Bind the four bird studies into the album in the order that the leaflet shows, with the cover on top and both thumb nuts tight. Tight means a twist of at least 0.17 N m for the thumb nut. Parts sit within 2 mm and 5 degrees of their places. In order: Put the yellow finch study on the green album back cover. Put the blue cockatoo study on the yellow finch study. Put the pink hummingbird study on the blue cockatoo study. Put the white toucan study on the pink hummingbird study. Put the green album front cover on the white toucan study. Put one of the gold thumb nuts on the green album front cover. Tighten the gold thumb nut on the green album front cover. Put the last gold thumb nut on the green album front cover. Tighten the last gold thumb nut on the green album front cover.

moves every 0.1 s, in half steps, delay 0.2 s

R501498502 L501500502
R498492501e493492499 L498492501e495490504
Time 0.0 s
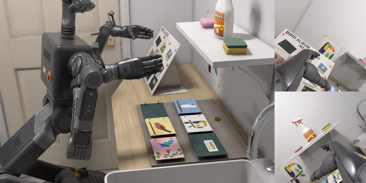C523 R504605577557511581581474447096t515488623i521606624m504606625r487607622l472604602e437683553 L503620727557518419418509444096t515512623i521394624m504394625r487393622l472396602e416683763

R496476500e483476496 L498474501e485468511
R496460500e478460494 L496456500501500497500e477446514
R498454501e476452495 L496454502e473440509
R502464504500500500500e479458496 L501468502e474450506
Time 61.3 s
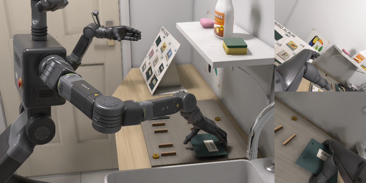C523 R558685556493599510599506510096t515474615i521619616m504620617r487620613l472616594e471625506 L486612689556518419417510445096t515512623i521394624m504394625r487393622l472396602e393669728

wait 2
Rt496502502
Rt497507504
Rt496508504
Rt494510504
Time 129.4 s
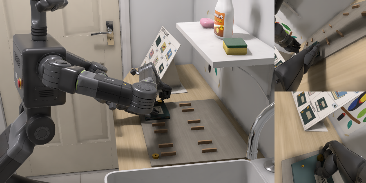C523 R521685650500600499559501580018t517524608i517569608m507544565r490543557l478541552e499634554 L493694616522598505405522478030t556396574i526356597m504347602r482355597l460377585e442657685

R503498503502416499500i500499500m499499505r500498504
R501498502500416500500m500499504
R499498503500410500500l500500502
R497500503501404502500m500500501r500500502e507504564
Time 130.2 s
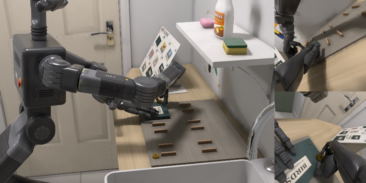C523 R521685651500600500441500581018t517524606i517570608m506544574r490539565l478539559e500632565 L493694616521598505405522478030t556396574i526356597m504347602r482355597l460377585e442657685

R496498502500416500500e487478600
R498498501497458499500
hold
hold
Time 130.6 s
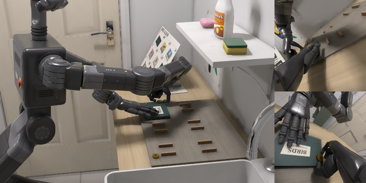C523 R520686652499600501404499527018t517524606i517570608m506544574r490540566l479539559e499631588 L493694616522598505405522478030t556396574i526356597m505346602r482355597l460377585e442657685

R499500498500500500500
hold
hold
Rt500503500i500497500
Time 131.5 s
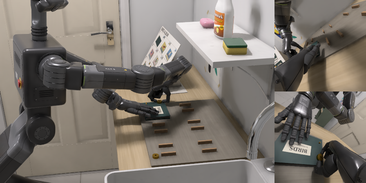C523 R521686651500600500404500526012t517528607i517566608m506544574r490540566l479539559e499630590 L493694616522598505405522478030t556396574i526356597m504347602r482355597l460377585e442657685

R501500497500596500500t501507497i502492496m500500498r500500498l500500498
R501498497500614500500t502514493i503485492m500500497r500500497l501500497e505510370
R501496497502614499500t503519491i504482489m500500497
R499496498502606499500t503519490i504481488m500500497r500500497l501501497
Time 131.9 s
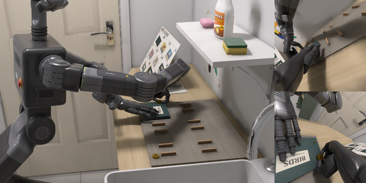C523 R521686651500600499428501569009t517529606i518563607m506543573r490540565l478539558e500632577 L493694616522598505405522478030t556396574i526356597m505347602r482355597l460377585e442657685

R497496499503596501500t503521489i505479488m500500497r500500497e495480424
R497496499503588501500t503521489m500500497l500500498
R496496500503582501500i505478487m500500497r500500497l500500498
R494498502502580499500m500500497l500500498e493512477
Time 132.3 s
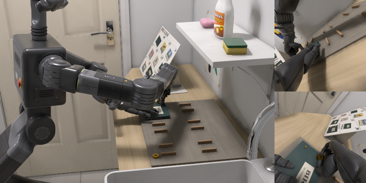C523 R521686651500600499491501600008t517530606i518564608m506544569r490540561l479540555e500631557 L493694616521598505405522478030t556396574i526356597m504347602r482355597l460377585e442657685

R494498502500582500500
R496498502500586500500t503522487m500500497r500501498l500501498
R494500502500592500500
R494500502500604500500
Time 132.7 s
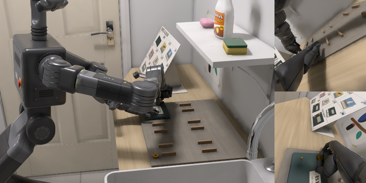C523 R521686650500600500546501589008t517530607i518563608m506544566r490540559l479540553e499631551 L493694616522598505405522478030t556396574i526356597m504347602r482355597l460377585e442657685

R495500504500614500500m500501499r499501499l500501499
R495500504499616498500
R498498505497598499500
R498498505497560499500r500501499
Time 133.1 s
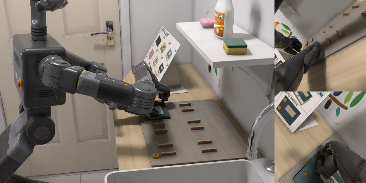C523 R521686650499600501593500536009t517530607i518563608m506544563r490541557l478541551e499636559 L493694616521598505405522478030t556396574i526356597m504347602r482355597l460377585e442657685

hold
R500498504500504500500
hold
R501500502 Lm502527521
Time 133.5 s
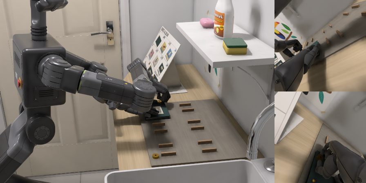C523 R520686649500600500600500501009t516530607i518563608m506545563r490542556l478542551e498640570 L493694616521598505405522478030t556396574i526356597m504347602r482355597l460377585e442657685

hold
hold
hold
hold
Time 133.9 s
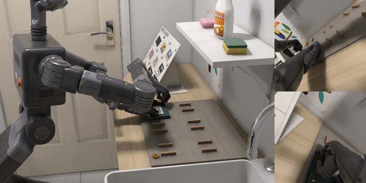C523 R520686649500600500600500501009t517530607i518563608m506545563r490542556l478542551e498640570 L493694616522598505405522478030t556396574i526356597m505347602r482355597l460377585e442657685

R500498504500496500500t502512494i502488494
R500498506500488500500t499500500i500499500
R500498506500458500500t500499500i500501500
R502496506500422500500t500498500i500502500 Lm501526520
R502496504500396500500t500497500i500502499e500472422
R502496504500388500500t500497500i500502499
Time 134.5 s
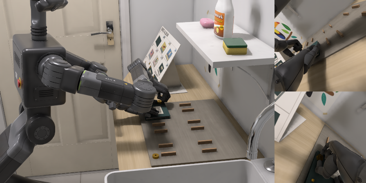C523 R520686650500600501599500512010t516529607i517564609m506545563r490542556l478542551e499639567 L493694616522598505405522478030t556396574i526356597m505347602r482355597l460377585e442657685

R503496501502394499500t499494499i499506499m500499504r500500503l500499503e502458443
R503496501502404499500t500496499i499504500m500500506r500499504 Lm501525520
R503496503502412499500t500499499m500500506r500497504l501498506
R502498504502414499500m500500506r500499505
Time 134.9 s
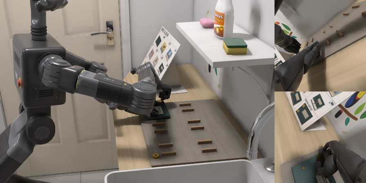C523 R521686650499600499566501575016t517525607i517567608m506544564r490542557l478541551e499633554 L493694616522598505405522478030t556396574i526356597m504347602r482355597l460377585e442657685

R502498504502416499500m500499505r500499505l500500503
R500498504502416499500l500500502
R497500503500412500500m500500502l500500502
R497498503500404500500r500500502l501499502e508506566 Lm501525521
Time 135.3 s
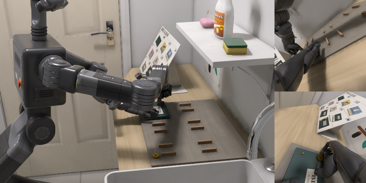C523 R521685651500600500512500599018t517524606i517570608m506544572r490540563l479540557e499630553 L493694616522598505405522478030t556396574i526356597m504347602r482355597l460377585e442657686

R497498503500394500500
R498500505500386500500
R495504504500384500500
R497502503500388500500e490482632
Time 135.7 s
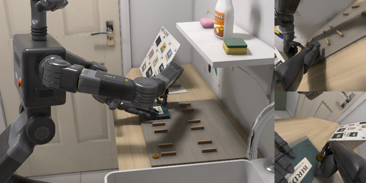C523 R521685651501600500449501586018t517524606i517570608m506544574r490540566l479539559e500632565 L493694616521598505405522478030t556396574i526356597m504347602r482355597l460377585e442657685

R498498501500416500500
R498498501497458499500
hold
hold
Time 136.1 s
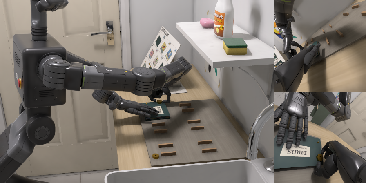C523 R520686652500600501407499536018t517524606i517570608m506544574r490540566l479539559e499630588 L493694616522598505405522478030t556396574i526356597m504346602r482355597l460377585e442657685

R499498498
R500498500500500500500 Lm501525520
R500498500
hold
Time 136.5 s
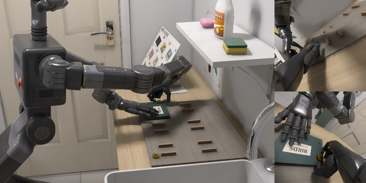C523 R520686651500600500403500525018t517524606i517570608m506544574r490540566l479539559e498630590 L493694616522598505405522478030t556396574i526356597m504346602r482355597l460377585e442657685

Rt500502501i500497500 Lm501525520
Rt501505500i501495500
Ri501495500
R498500501500502500500i501495500
R498500501500508500500i500499500
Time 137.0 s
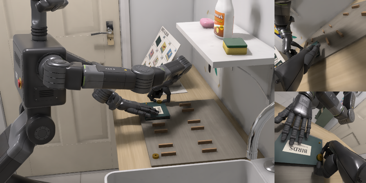C523 R521686651500600500403500525016t517525606i517569608m506544574r490540566l479539559e498630590 L493694616522598505405522478030t556396574i526356597m504347602r482355597l460377585e442657685

R499500498500534500500t500500499i500496498
R501500497500566500500t501508497i502490495m500500498r500500498l500500498
R501500497500596500500t501516493i503483491m500500497r500500497e511512385 Lm501525520
R501496497500614500500t502520491i504481489m500500497l501500497
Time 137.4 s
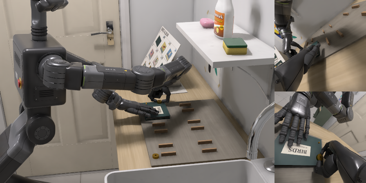C523 R520686652500600500406500534011t517528606i518565608m506544574r490540566l479539559e499630587 L493694616522598505405522478030t556396574i526356597m505347602r482355597l460377585e442657685

R501496497500614500500t503520490m500500497r500500497
R499498498503606501500t504522489i504479488m500500497r500500497l501501497e496490402
R499498498503596501500m500500497
R497498499502588499500t504522488m500500497r500500497l500500498
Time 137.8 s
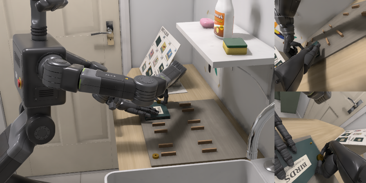C523 R521686651500600499452501587009t516530606i518563607m506544570r490540563l479539557e500632564 L493694616522598505405522478030t556396574i526356597m504347602r482355597l460377585e442657685

R496498500500582500500m500500497r500500497l500500498
R496500500500580500500e493512477
R496500502500582500500i503478486m500500497r500501498l500501498
R496500502500586500500
